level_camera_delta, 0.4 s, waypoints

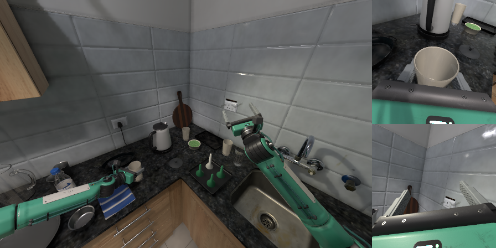R 237 213 534, -10 -37 92, 94 -34 -3, 110. L -306 614 556, 33 37 87, 94 0 -35, 69. Base. Camera 697, 0 47 88, 100 0 0

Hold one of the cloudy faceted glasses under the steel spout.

R500500500 L515455498500500500482
